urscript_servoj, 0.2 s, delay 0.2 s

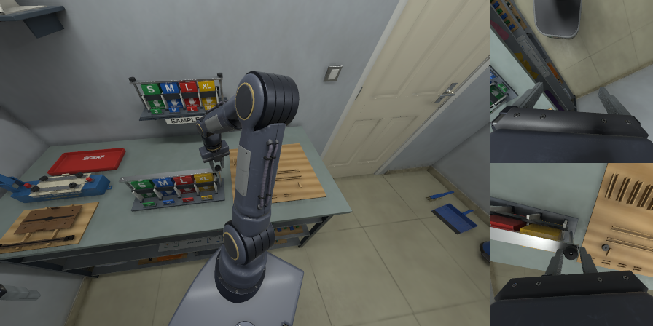R joints 28 7 -6 110 -20 53 -166, 325 -434 175, 0 0 -100, -61 -79 0, 33. L joints -15 12 2 98 -20 77 23, 409 175 302, 0 0 -100, 0 100 0, 110. Torso joints 566. Base. Head -63 49. Camera 7 -71 737, 29 -59 -75, -89 -45 0
servoj([0.4873, 0.1197, -0.1095, 1.9241, -0.3494, 0.9286, -2.8952]) # right
rq_move(180) # right
servoj([-0.2682, 0.2127, 0.0425, 1.7055, -0.3503, 1.3492, 0.4098]) # left
rq_move(0) # left
set_torso([0.566])
set_base([0.000, 0.000, 0.0000])
set_head([-1.1058, 0.8537])

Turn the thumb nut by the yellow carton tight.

servoj([0.4888, 0.1187, -0.1093, 1.9229, -0.3460, 0.9299, -2.9072]) # right
rq_move(209) # right
set_base([0.000, 0.000, -0.0002])
set_head([-1.1037, 0.8538])
